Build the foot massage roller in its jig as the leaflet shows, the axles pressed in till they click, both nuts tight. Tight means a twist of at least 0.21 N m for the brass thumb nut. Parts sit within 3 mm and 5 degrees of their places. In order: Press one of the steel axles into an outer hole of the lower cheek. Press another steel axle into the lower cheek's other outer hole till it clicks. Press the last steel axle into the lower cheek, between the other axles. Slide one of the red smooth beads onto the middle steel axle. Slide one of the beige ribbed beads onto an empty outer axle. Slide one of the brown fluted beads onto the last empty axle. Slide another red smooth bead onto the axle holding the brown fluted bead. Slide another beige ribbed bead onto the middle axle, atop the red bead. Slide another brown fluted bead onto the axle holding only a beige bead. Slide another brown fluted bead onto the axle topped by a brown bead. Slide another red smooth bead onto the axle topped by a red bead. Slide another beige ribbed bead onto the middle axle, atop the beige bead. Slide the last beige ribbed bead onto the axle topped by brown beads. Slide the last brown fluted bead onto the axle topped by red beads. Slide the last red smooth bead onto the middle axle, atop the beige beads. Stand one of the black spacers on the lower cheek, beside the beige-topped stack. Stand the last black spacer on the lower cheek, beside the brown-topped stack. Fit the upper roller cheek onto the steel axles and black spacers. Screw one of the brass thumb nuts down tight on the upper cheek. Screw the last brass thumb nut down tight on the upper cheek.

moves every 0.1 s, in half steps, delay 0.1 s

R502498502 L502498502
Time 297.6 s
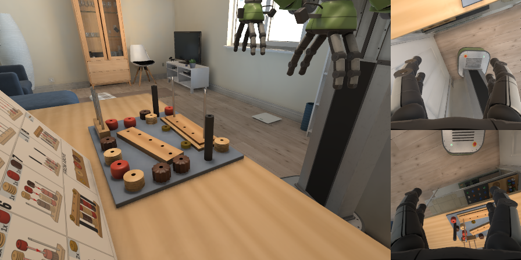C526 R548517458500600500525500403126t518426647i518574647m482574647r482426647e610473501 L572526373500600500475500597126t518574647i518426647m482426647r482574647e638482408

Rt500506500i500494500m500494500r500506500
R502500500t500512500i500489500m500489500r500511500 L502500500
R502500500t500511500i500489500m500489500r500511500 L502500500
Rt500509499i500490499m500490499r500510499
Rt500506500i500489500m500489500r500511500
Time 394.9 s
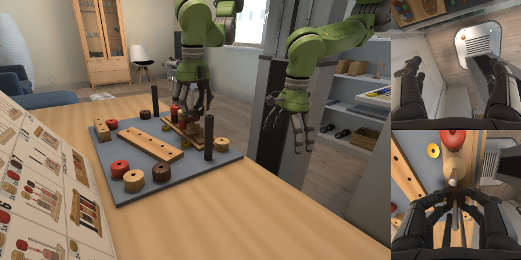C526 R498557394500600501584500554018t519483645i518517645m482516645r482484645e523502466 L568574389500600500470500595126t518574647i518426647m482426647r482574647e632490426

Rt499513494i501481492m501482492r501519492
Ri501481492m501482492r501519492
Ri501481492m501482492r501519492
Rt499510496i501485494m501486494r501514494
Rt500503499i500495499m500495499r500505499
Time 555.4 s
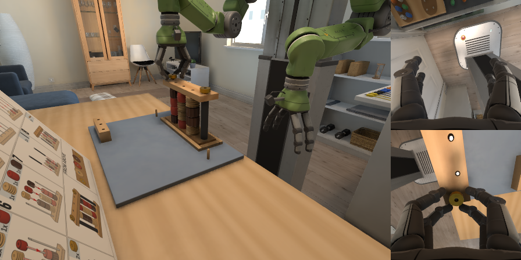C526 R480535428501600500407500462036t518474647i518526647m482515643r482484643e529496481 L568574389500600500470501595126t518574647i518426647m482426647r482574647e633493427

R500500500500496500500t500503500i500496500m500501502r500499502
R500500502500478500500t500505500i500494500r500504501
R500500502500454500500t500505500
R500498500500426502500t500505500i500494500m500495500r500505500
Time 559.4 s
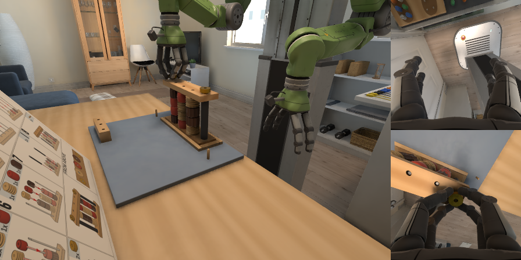C526 R480535428500600500422500563006t518489646i518511646m482511646r482490646e531490483 L568574389500600500470500595126t518574647i518426647m482426647r482574647e633493426

R500498500500602500500t500510496i500483492m500485493r500516492
R500498500500602500500t499508497i500488495m500488495r500512495
R500498500500602500500t499506498i500490496m500490496r500510496
R500498500500602500500i500492496m500491496r500509496e498502498
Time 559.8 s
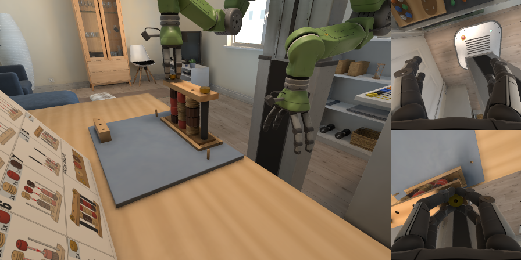C526 R480535428500600500498500600000t519493645i518507645m482507645r482494645e530495482 L568574389500600500470500595126t518574647i518426647m482426647r482574647e633493427

R500498500502602500500t500504498i500494497m500493497r500506497e500494500
R500498500502602500500t500503499i500496498m500495498r500504498e500498500
R500498500500602500500t500502499i500498499m500497499r500503499e500500500
R500498500500602500500t499501499m500498499r500502499e500498500
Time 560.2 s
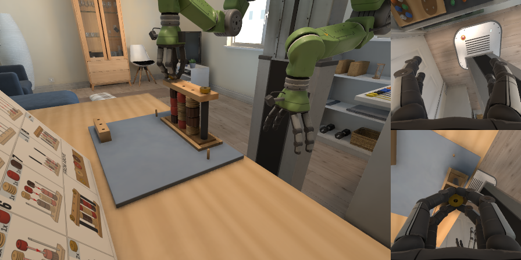C526 R480535428500600500569500572000t519492646i518508645m482507645r482493645e530495482 L568574389500600500470500595126t518574647i518426647m482426647r482574647e632492426

R500498500500604500500i500498499m500498499e500498500
R500498500500604500500m500498499r500501499
R500498500500602500500i500497499m500497499r500503499e500500500 Le500502500
R500498500500602500500t500503499i500496498m500495498r500505498e500494500
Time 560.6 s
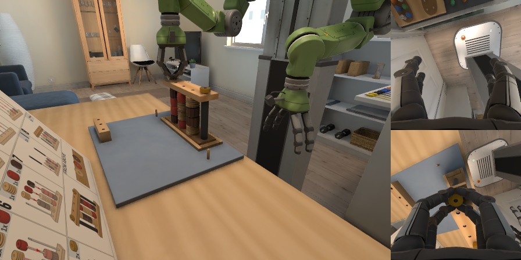C526 R480535428500600500599500512000t519492646i518508645m482508646r482492646e530495482 L568574389500600500470500595126t518574647i518426647m482426647r482574647e632492426

R500498500500602500500t500504499i500494498m500494498r500506498e500498500
R500498500500602500500e498500498
R500498500500602500500e500498500
R500500500500604500500t499503499i500496499m500496498r500504499e500498500
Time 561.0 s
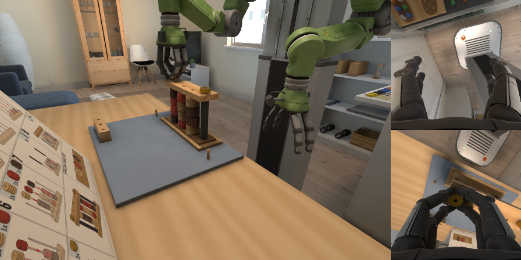C526 R480535428500600500579500439000t519492646i518508646m482508646r482493646e530495482 L568574389500600500470500595126t518574647i518426647m482426647r482574647e633493426

R500500500500604500500t499501499i500498499m500498499r500502499
R500498500500602498500i500499499m500499499r500501499e500502500
R500498500500602498500t499500500i501500500m500499500r501500500e502494502 Le498496500
R500500500500602500500e502498502
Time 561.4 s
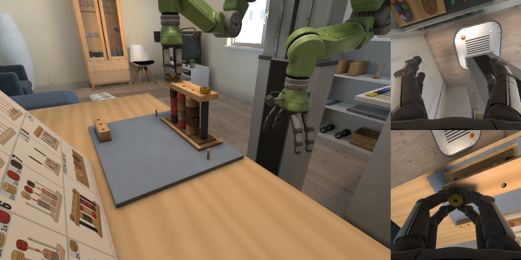C526 R480535428500600500512500401001t519491646i518508646m482508646r482492646e530495482 L568574389500600500470500595126t518574647i518426647m482426647r482574647e632492426

R500498502500602500500t500502499i500498499m500498499r500502499e502502502
R500498502500602500500t500502499i500499499e500502500
R500500500500602500500m500499499r500501499e500500500
R500500500500602500500r500501500
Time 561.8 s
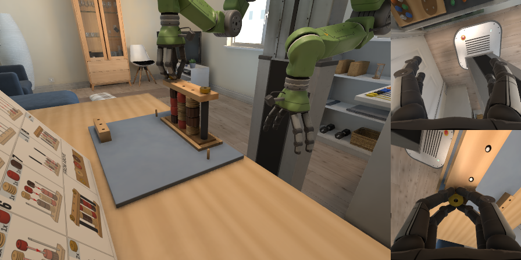C526 R479535428500600500431500427001t519492646i518508646m482508646r482493646e530495482 L568574389500600500470500595126t518574647i518426647m482426647r482574647e632492426

R500498500500604500500i500498499m500497499r500502499
R500498500500602500500t499502499i500496499m500496498r500503499
R500498500500594500500r500504499e498512498
R500498500500560500500
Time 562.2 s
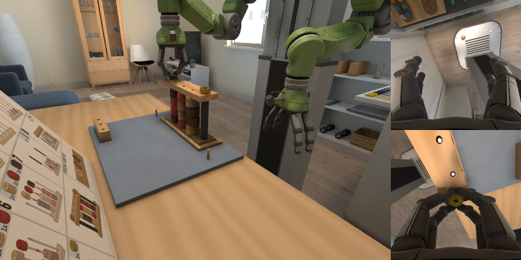C526 R480536428500600500401500488001t519492646i518508646m482508646r482493646e529498481 L568574389500600500470500595126t518574647i518426647m482426647r482574647e632492426

Rr500503499
Ri500498499m500497499r500502499
hold
hold
hold
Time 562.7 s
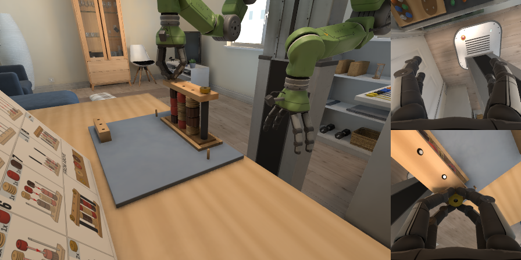C526 R479535428500600500401500514000t518492646i518508646m482508646r482493646e529499481 L568574389500600500470500595126t518574647i518426647m482426647r482574647e632492426

Rm500498499
Rr500502499
Ri500498499
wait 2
R500498500500478500500t500501500i500499500m500499500r500501500
R500498500500452500500t500499500i500499500m500499500r500500501
R500498500500428500500i500501500m500501500r500499500
R502498500500408500500t500498500i500501499m500503500r500499499
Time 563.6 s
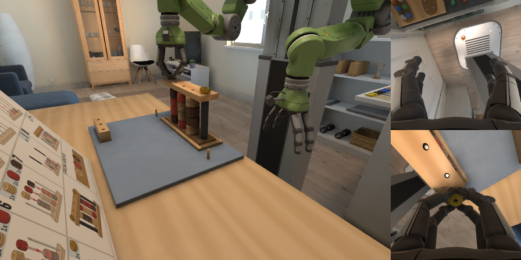C526 R479535428500600500400500496001t519492646i518509646m482508646r482491647e529498481 L568574389500600500470500595126t518574647i518426647m482426647r482574647e632492426

R500498500500398500500t500497500i500502499m500504500r500498499
R500500500500396500500t500496500i500502499m500504500r500498499e506474506 Le500502500
R500500500500398500500t500494500i500505500m500507500r500494500
R502500500500398500500t499493501i500505501m500508501
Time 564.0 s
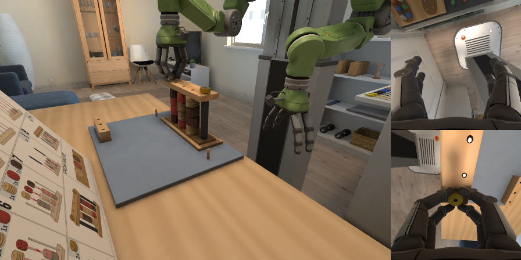C526 R479535428500600500429500429007t519489646i518511646m482511646r482489646e530494482 L568574389500600500470500595126t518574647i518426647m482426647r482574647e632493426

R500500500500398500500t499496501
R500500500498398500500t500499501m500501501
R500500502500398500500
R500500502500396500500e502490502
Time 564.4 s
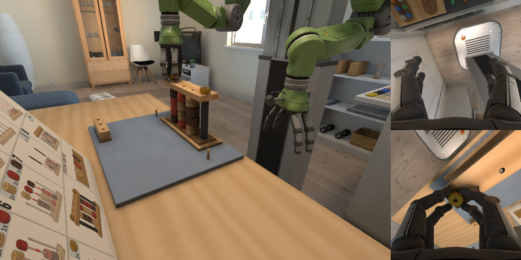C526 R480535428500600500500500400017t518483647i518516646m482518647r482484646e531490483 L568574389500600500470500595126t518574647i518426647m482426647r482574647e633493426

R500498500500396500500e500498500
R500500500500398500500
R500500500500398500500e500498500
R500500500500398500500e498504498
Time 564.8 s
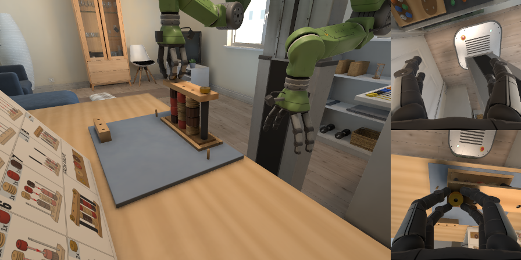C526 R480535428500600500571500430017t519483647i518516646m482517647r482484646e531488483 L568574389500600500470500595126t518574647i518426647m482426647r482574647e633493426

R498498500500396500500e498504498
R498498500500396500500e500500500
R500500500500396500500e500500500
R500500500500396500500e500500500
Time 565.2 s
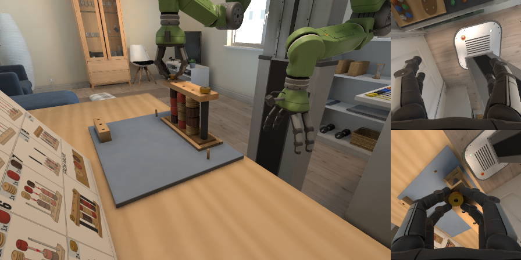C526 R479535428500600500599500511017t519483647i518516646m482517647r482484646e531488483 L568574389500600500470500595126t518574647i518426647m482426647r482574647e633493427

R500500500500398500500e500500500
R500500500500398500500e500500500
R500500500500396500500e500500500
R500500500498396500500e500500500
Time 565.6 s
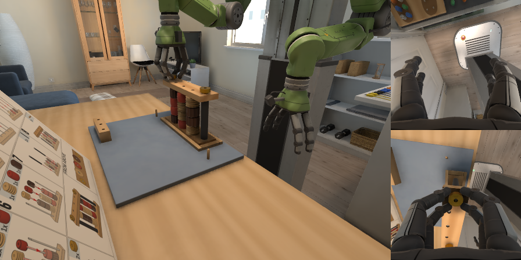C526 R479535428500600500569500572017t519483647i518516646m482517647r482484646e531488483 L568574389500600500470500595126t518574647i518426647m482426647r482574647e633493427

R500500500498398500500e500502500
R500500500500398500500e500502500
R500498500500396500500e500500500
R500500500500396500500e500500500
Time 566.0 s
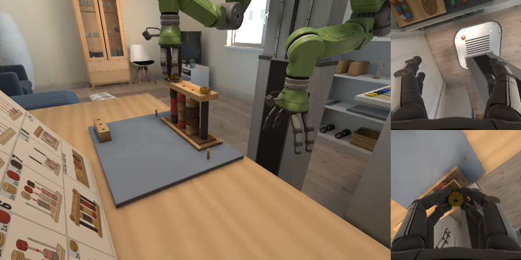C526 R480535428500600500487500599017t519483647i518516646m482517647r482484646e531488483 L568574389500600500470500595126t518574647i518426647m482426647r482574647e633493427

R500500500500398500500e500500500
R500500500500398500500
R500500500498396500500e502498502 Le500498500
R500500502500404500500
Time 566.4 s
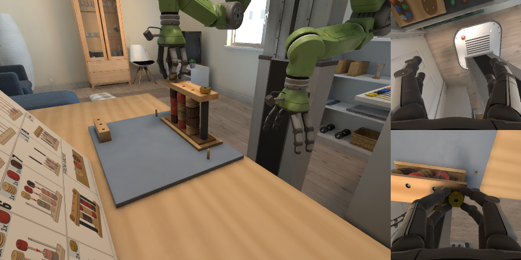C526 R480535428500600500427500569017t519483647i518516646m482517647r482484646e531488483 L568574389500600500470500595126t518574647i518426647m482426647r482574647e633493427

R500500502500442500500
R500500500500480500500
hold
hold
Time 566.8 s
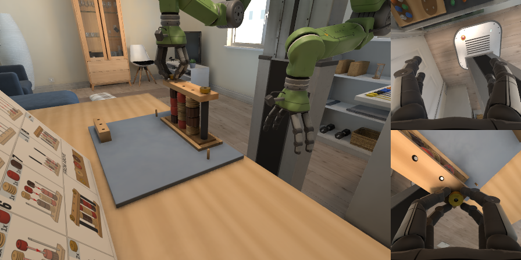C526 R480535428500600500404500529017t519483647i518516646m482517647r482484646e531487483 L568574389500600500470500595126t518574647i518426647m482426647r482574647e633493426

hold
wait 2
R500502500
hold
hold
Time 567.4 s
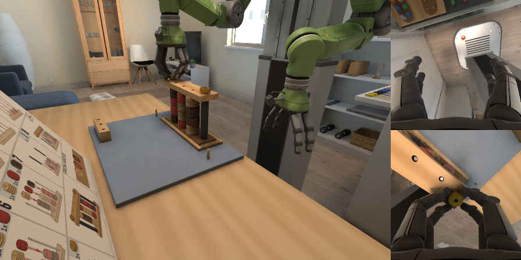C526 R480535428500600500404500529017t519483647i518516646m482516647r482484646e531487483 L568574389500600500470500595126t518574647i518426647m482426647r482574647e633493427

hold
R500500500500506500500t500506500i500495500m500494500r500504500
R500500500500514500500
R500498500500528500500t500506500i500495500m500494500r500504501
R500500500500548500500t500501499i500499499m500499499r500502500
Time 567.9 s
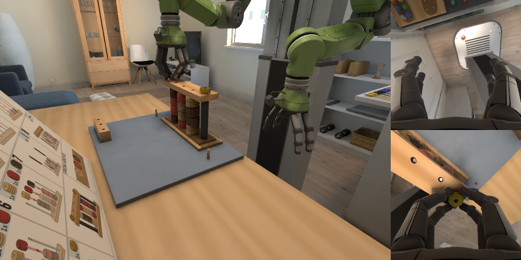C526 R480535428500600500407500536008t519488647i518513647m482512647r482487646e531488483 L568574389500600500470500595126t518574647i518426647m482426647r482574647e633493427

R500500500500572500500t500504498i500495498m500494497r500504498
R500500500500592500500t500506497i500491496m500490495r500508496
R500500500500600500500t500509496i500488495m500486494r500512495
R500500500500602500500t500511495i500485493m500483492r500515493
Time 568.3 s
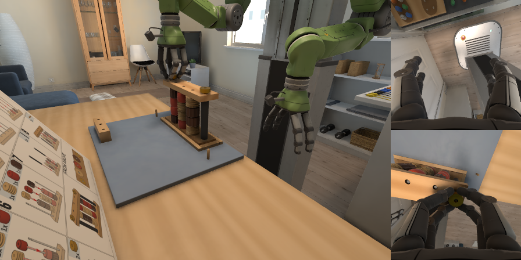C526 R480536428500600500435500576002t519491646i518509645m482510646r482491645e531490483 L568574389500600500470500595126t518574647i518426647m482426647r482574647e633493427

R500498500500604500500m500485493r500513494
R500498500500602500500i500489495m500487494r500511495
R500498500500602500500t499506498i500491496m500489496r500510496e498506498
R500498498500602500500t499505498i500492497m500490496r500508497e500496500
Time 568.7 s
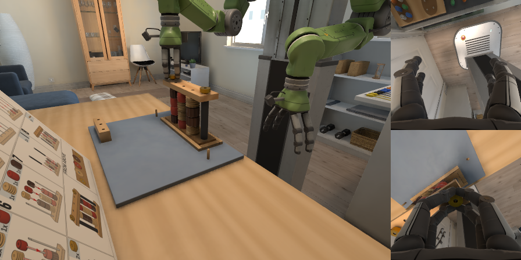C526 R479536428500600500508500600000t519495644i518505644m482506644r482493644e530495482 L568574389500600500470500595126t518574647i518426647m482426647r482574647e633493427

R500498500500602500500t499504498i500493497m500491496r500507497
R500498500500602500500t499503499i500495498m500493497r500505498e498502498
R500498498500602500500t499501500i500497499m500495499r500503499e498498498
R500498500500602500500i500498499m500497499r500502499e498500498
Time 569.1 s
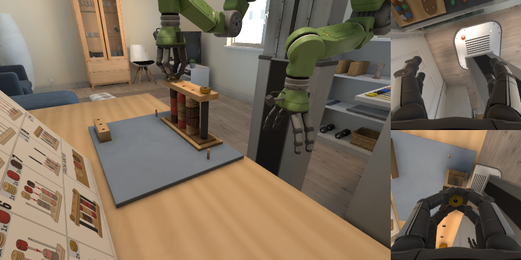C526 R480536428500600500576500565000t519494645i518506645m482506645r482493645e530495482 L568574389500600500470500595126t518574647i518426647m482426647r482574647e632492426

R500498500500602500500t499500500i500499500m500498499r500501500e498502498
R498500500500604500500i500500501m500499499r500501500e498498498
R498500500500602500500t500499500i500501500r500499500e500496500
R500500500500602500500i500501500m500499500e500500500
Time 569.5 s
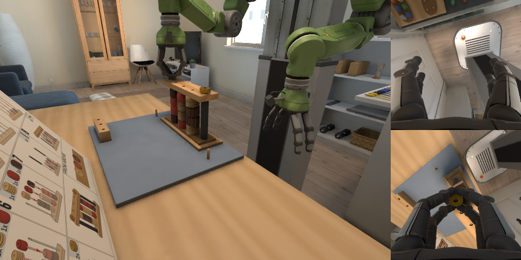C526 R480536428500600500600500492000t519493646i518507646m482508646r482492645e530495482 L568574389500600500470500595126t518574647i518426647m482426647r482574647e633493426

R500500500500602500500m500499500e498502498
R498500500500602498500e498500498
R498500500500604498500e500498500
R500500500500602500500i500499500m500498499r500501500e500500500
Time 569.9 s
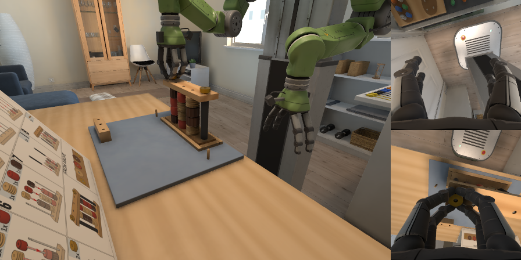C526 R480536428500600500565500424000t519493646i518507645m482508646r482492645e530495482 L568574389500600500470500595126t518574647i518426647m482426647r482574647e633493426

R500500500500602500500t499501500e500502500
R500500500500602500500e500500500
R500500500500602500500e500498500
R500500500500602500500m500499500e500500500
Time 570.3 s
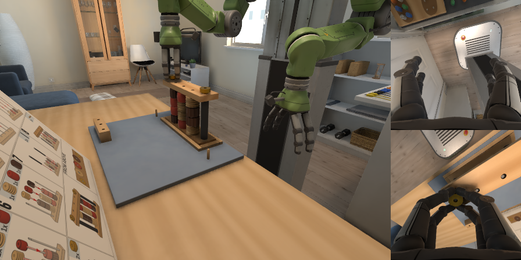C526 R480536428500600500493500400000t519492646i518507646m482507646r482492646e530495482 L568574389500600500470500595126t518574647i518426647m482426647r482574647e633493426

R500500500500604500500t499500500i500501500r500499500e500502500
R500500500500604500500m500499500e500500500
R500500500500602500500t500499500m500501500
R500500500500602500500i500501500
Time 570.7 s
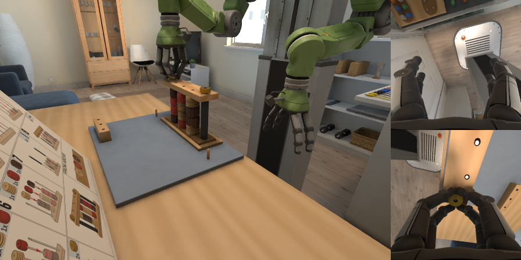C526 R479536428500600500424500435000t518492646i518507646m482508646r482491645e530495482 L568574389500600500470500595126t518574647i518426647m482426647r482574647e632493426

R500500500500602500500r500499501
R500500500500594500500t500501500i500499500m500498500r500501500e498512498
R500500500500558500500t500502499i500498499m500496499r500502499
R500498500500520500500
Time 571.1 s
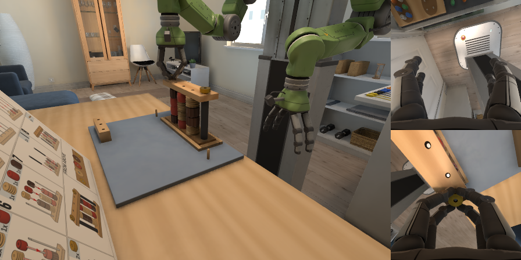C526 R479536428500600500400500505000t519492646i518507645m482508646r482492646e529499481 L568574389500600500470500595126t518574647i518426647m482426647r482574647e632493426

R500498500500504500500m500498499
Rt499501500i500499500r500501500
R500500500500496500500
R500500500500476500500t499499500i500502500m500501500r500499500
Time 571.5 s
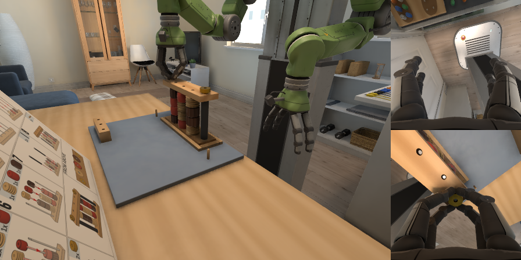C526 R479536428500600500401500514000t519492646i518507645m482507646r482492645e529499481 L568574389500600500470500595126t518574647i518426647m482426647r482574647e632493426

R500500500500454500500t500495501i500506501m500506501r500495501
R500500500500428500500t500492501i500509501m500509501r500493501
R500500500500408500500t500492501i500508501m500509501r500493501
R500500500500398500500t500494500m500507500
